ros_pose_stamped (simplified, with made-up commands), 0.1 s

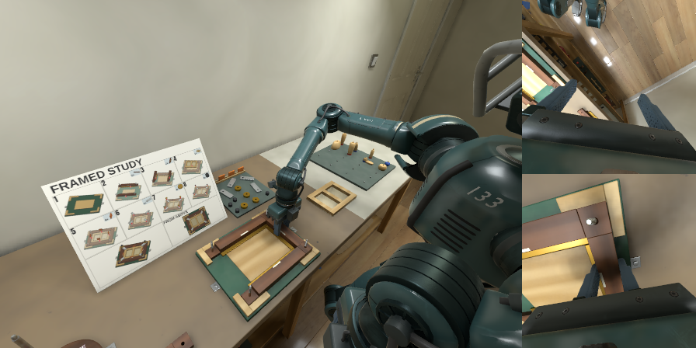R 422 -157 830, -1 1 -100, -66 -75 0, 33. L 348 290 1057, 0 0 -100, 0 100 0, 110. Base. Camera 469 395 1432, 6 -82 -57, -99 -11 6
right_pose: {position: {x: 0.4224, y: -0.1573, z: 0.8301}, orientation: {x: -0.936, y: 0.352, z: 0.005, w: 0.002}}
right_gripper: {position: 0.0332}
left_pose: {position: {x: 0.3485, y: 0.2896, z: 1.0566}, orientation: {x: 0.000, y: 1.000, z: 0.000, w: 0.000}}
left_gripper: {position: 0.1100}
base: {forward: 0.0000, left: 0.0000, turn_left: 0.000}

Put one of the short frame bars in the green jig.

right_pose: {position: {x: 0.4222, y: -0.1574, z: 0.8293}, orientation: {x: -0.936, y: 0.352, z: 0.005, w: 0.002}}
right_gripper: {position: 0.0442}
left_pose: {position: {x: 0.3487, y: 0.2897, z: 1.0566}, orientation: {x: 0.000, y: 1.000, z: 0.000, w: 0.000}}
